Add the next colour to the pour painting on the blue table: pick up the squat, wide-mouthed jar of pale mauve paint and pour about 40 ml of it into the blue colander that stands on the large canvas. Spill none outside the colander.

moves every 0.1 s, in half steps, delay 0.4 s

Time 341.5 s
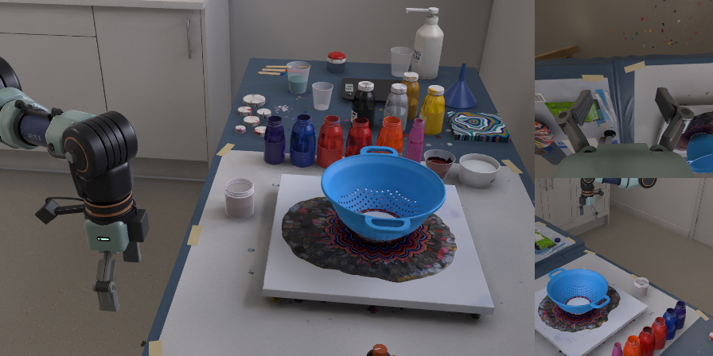C532 R449651420500600500510500599096e390597469

hold
B501503497
B505509488
B511518475
B516527463
B521536452
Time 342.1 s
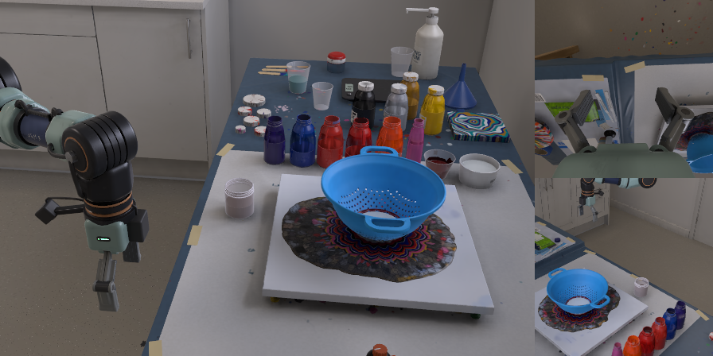C532 R449651420500600500510500599096e390597469

B525542444
B529548435
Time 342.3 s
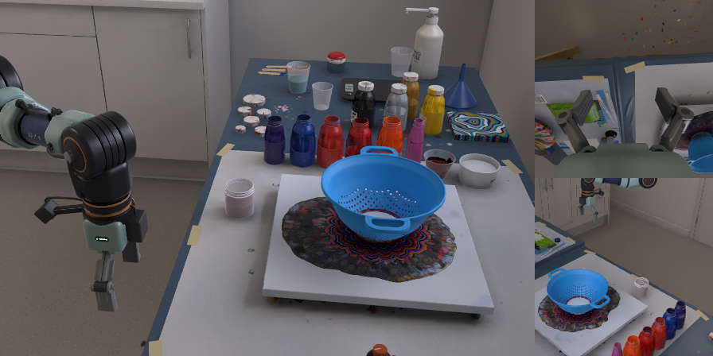C532 R449651420500600500513500599096e391597470

B531552429
B533554426
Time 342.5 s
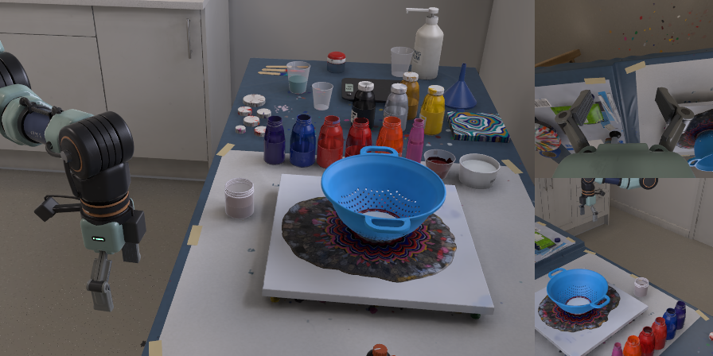C532 R448651420500600500519500598096e393597473

B535556423
B535556423
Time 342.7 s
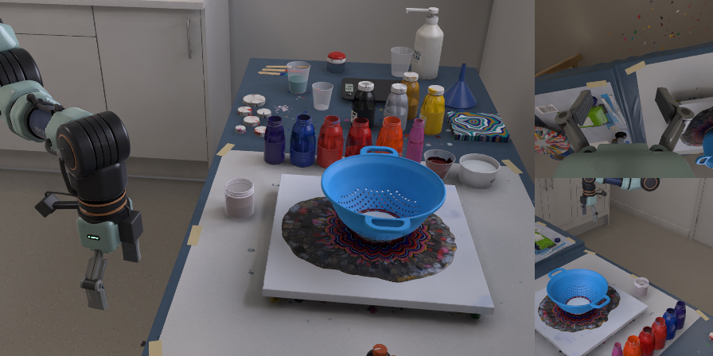C532 R447651421501600500528500596096e396597478

B533552428
B531549432
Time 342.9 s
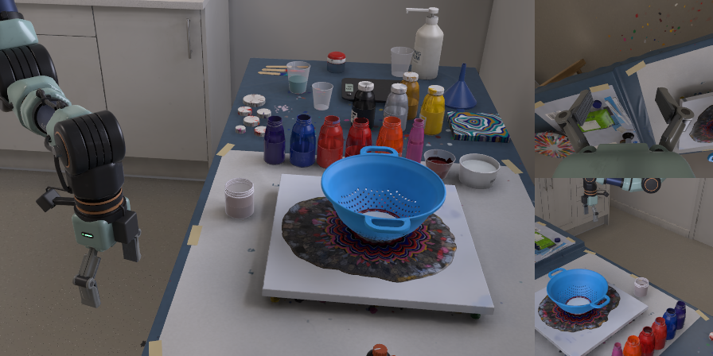C532 R445651422501600500538500593096e401597484

B528545438
B523539446
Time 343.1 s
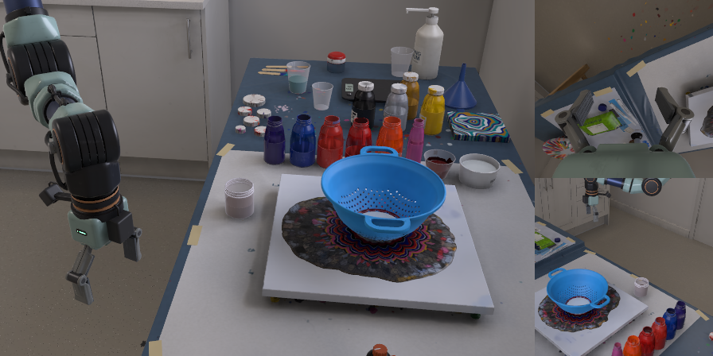C532 R444651423501600500549500587096e408597490

B519533455
B514525467
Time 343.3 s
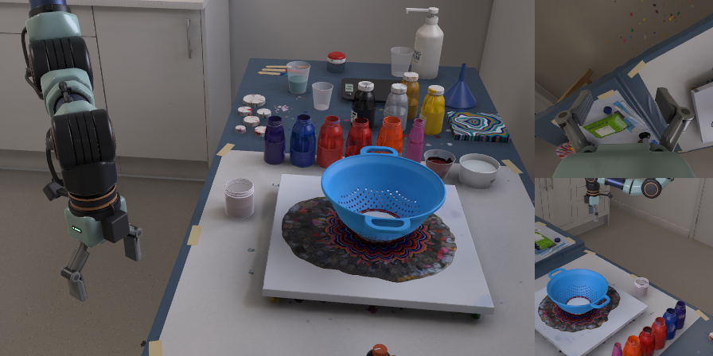C532 R443651424501600500558500581096e414597495

B509516479
B504507490
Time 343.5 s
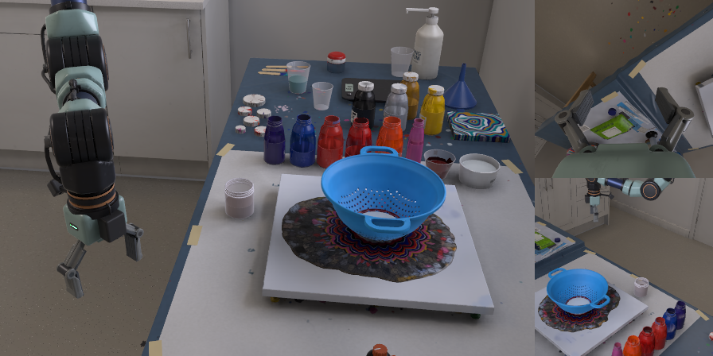C532 R442651425501600500565500576096e420597498

hold
hold
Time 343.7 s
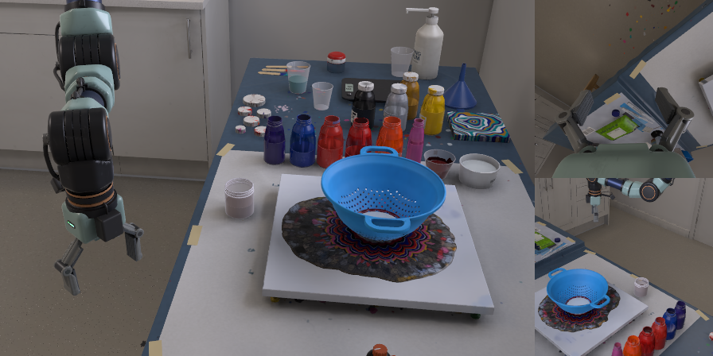C532 R441651426501600500570500572096e425597500

hold
hold
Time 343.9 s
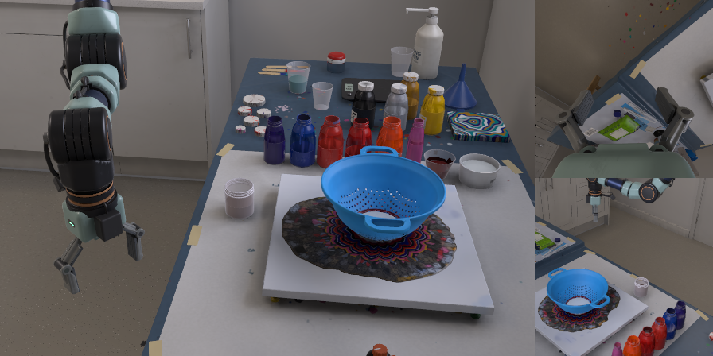C532 R441651426500600500572500570096e428597501

R497512514501506498500
R494526532504512495500
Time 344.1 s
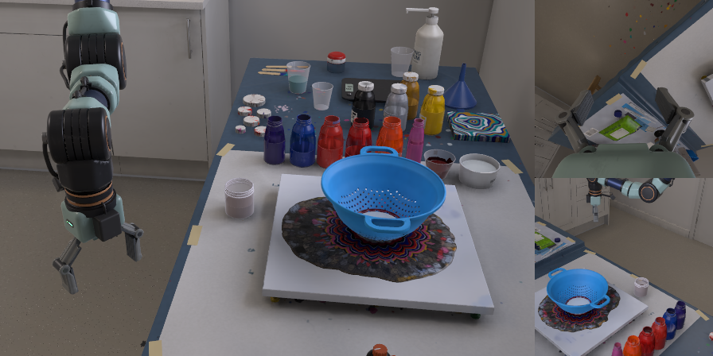C532 R441651426500600500572500570096e428597501

R492546557508520490500
R492556574509528486500
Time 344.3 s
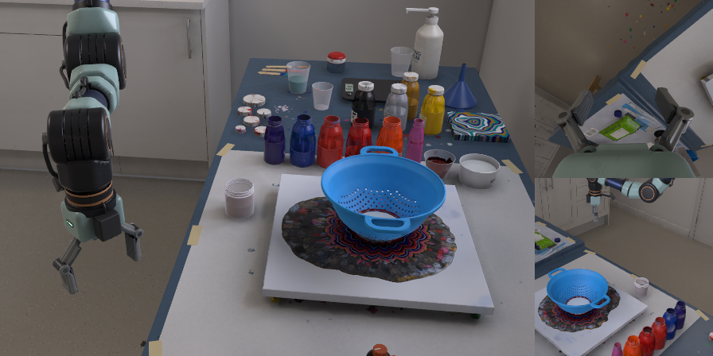C532 R441651426500600500572500570096e428597501

R494558585509532486500
R498554587509532486500
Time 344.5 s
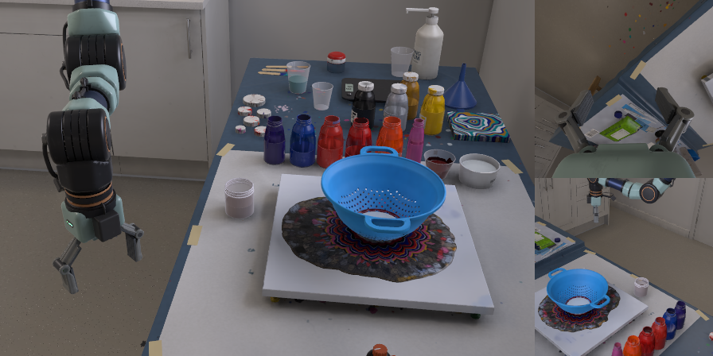C532 R441653428501600500574499568096e427598502

R503546584512530485500
R505542585514532486500
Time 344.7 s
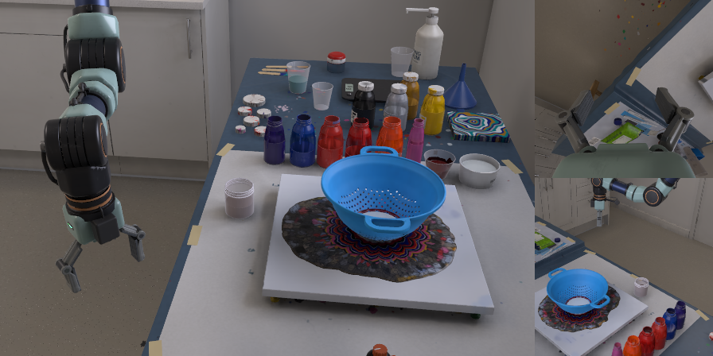C532 R440658434506600503579493561096e426601507

R508538582516532487500
R512534583516530487500
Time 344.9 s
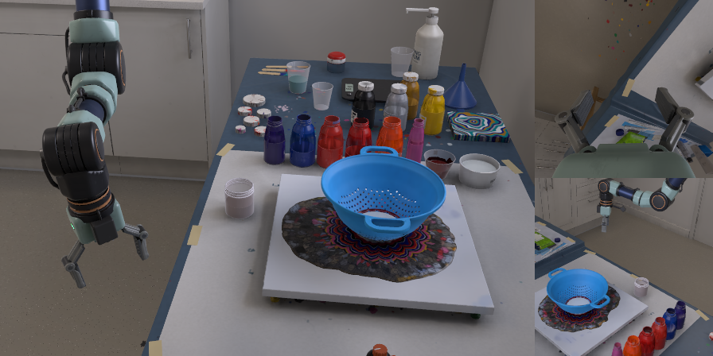C532 R439665444511599506586487550096e424605515

R514528578516530487500
R516526578518530487500
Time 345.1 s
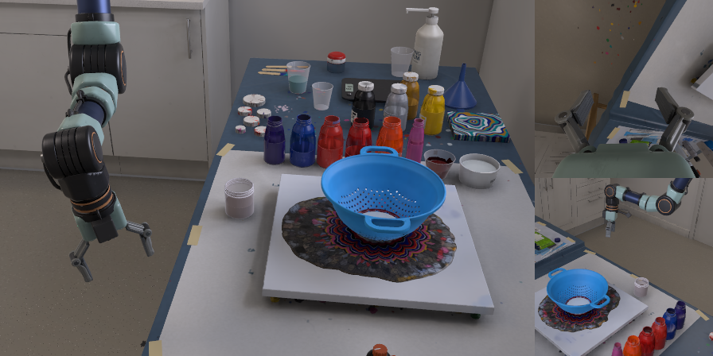C532 R440669453518598508590481539096e422608523

R517522575518528487500
R520518573518528487500
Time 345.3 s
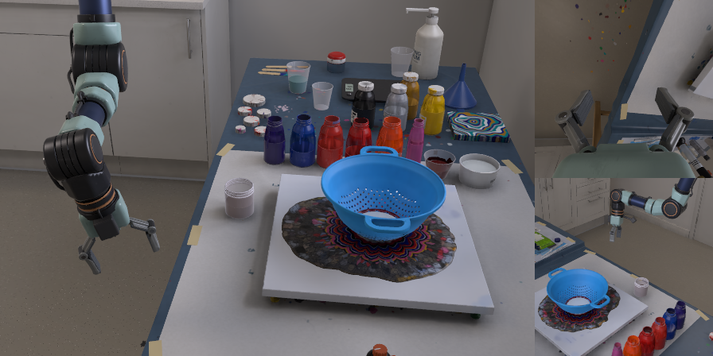C532 R441674463524596512593474526096e421611530

R521514570519528488500
R524512569521530489500
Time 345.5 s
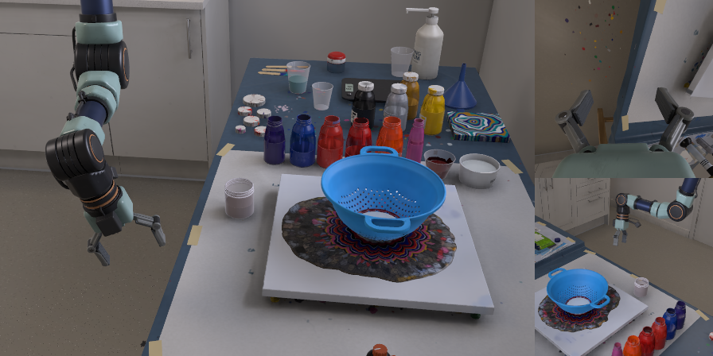C532 R442676471530594514594468513096e420612537

R524510567521528489500
R523510564523526489500
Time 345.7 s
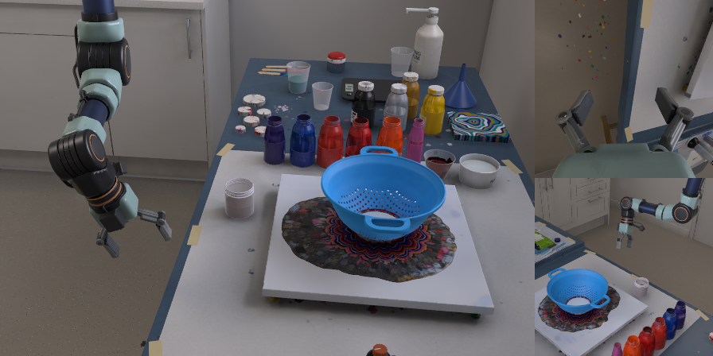C532 R444679480536592517593464501096e419613544

R524506560523526489500
R526504561525526490500
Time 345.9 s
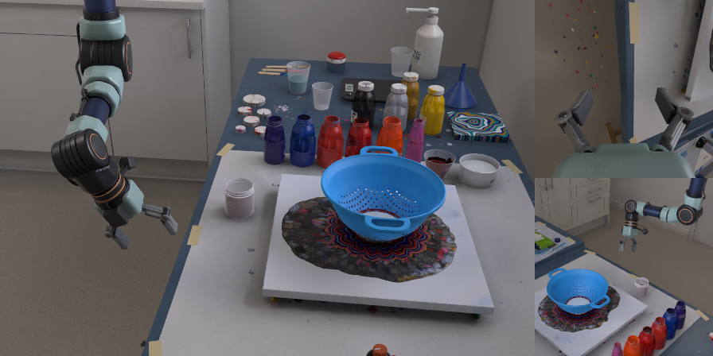C532 R447680487542589519591460488096e419613550

R525504558524526492500
R525502554524526492500
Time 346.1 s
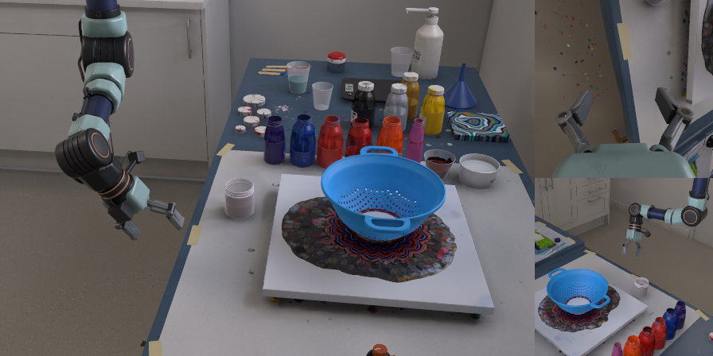C532 R449681494547586521587458475096e419613555

R525502552527524491500
R527500548527524491500
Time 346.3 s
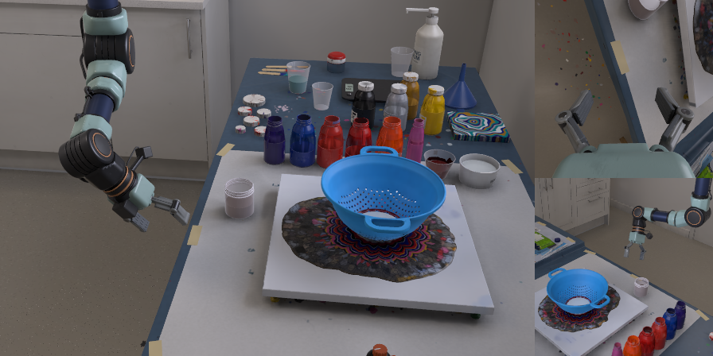C532 R452682501552582524583458463096e418613559

R524500543526524493500
R524500545529522492500
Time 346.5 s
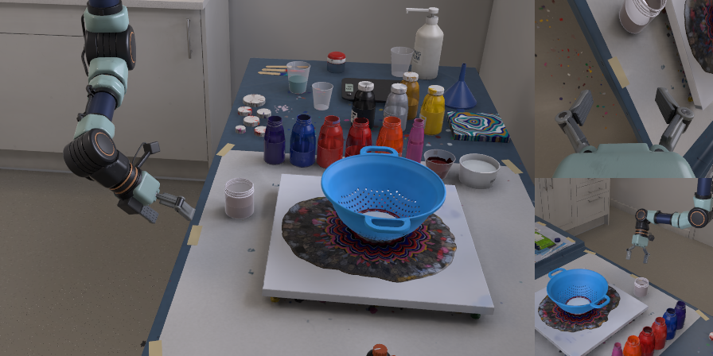C532 R455682507557578526577460451096e418613564

R523500541531522492500
R523498541530520494500
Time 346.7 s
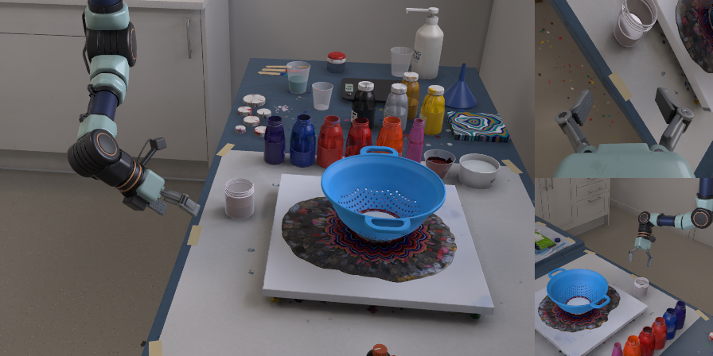C532 R458682513562573528571463440096e418612567

R522498538529520496500
R522500534530520494500
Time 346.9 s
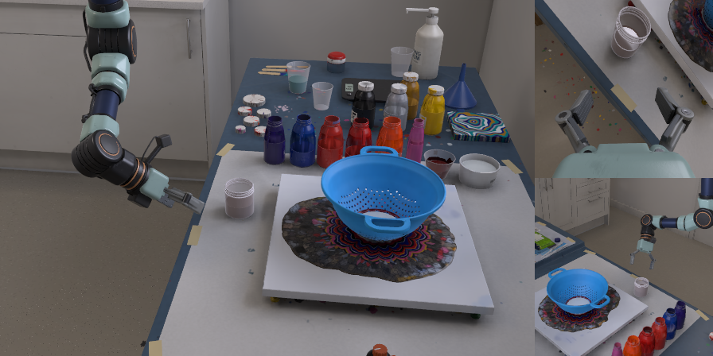C532 R460682518566569529564468430096e418611570

R520500531530518494500
R518500526527514497500
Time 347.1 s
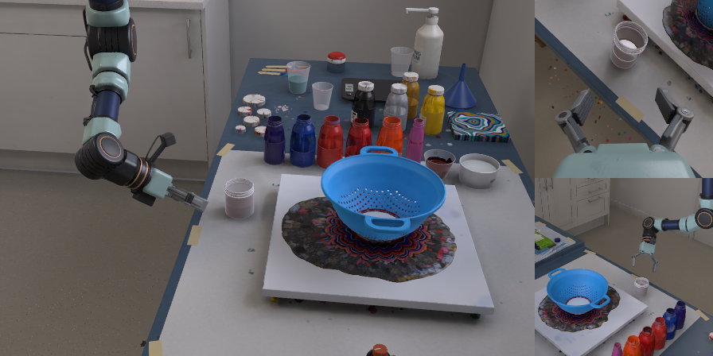C532 R463682522571563532557475422096e417611572

R512500519520510497500
R507500511513506499500
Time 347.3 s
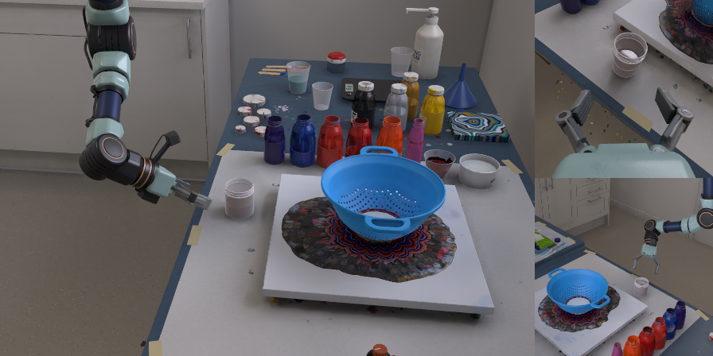C532 R466682526574559533551484415096e417611573

hold
hold
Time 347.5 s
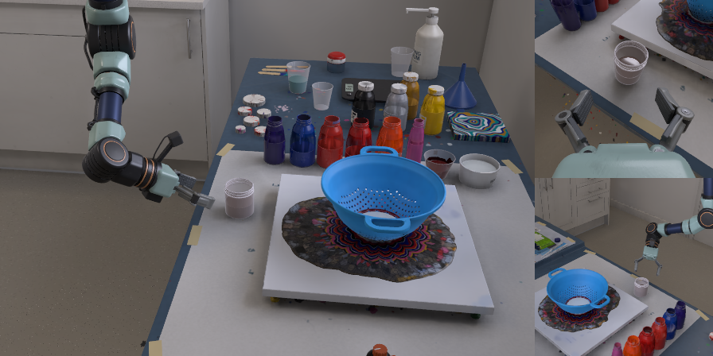C532 R468682530577554534545493411096e417610574

R500500500
hold
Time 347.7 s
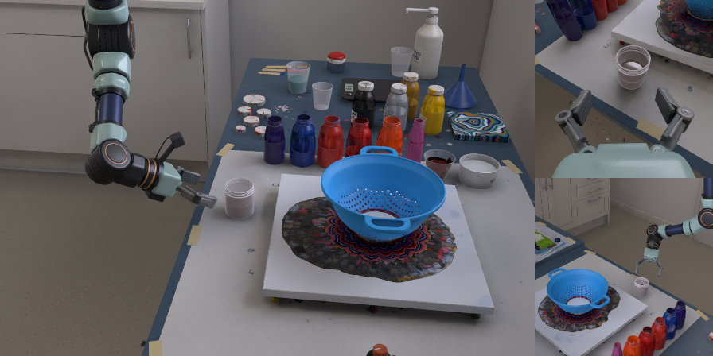C532 R469682531579551535542499409096e416610574

R502500501
R512498496
R524500492500502500500
R540508496
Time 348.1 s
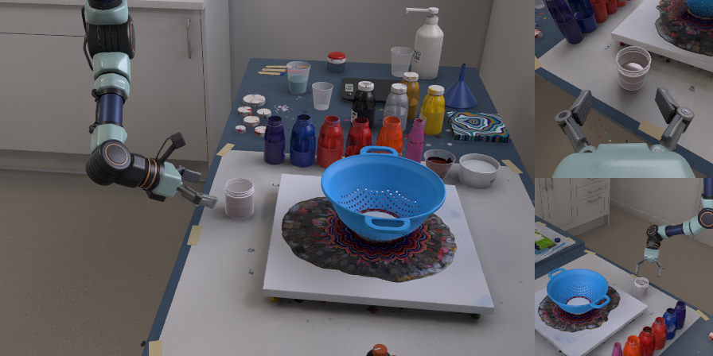C532 R469682532579550536541500409096e416610574

R549518506
R551524513
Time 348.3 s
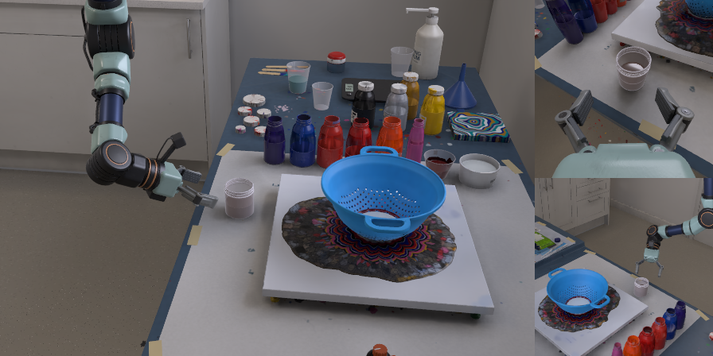C532 R470682532579550536541500409096e416610574

R549526516500500500490
R542526518
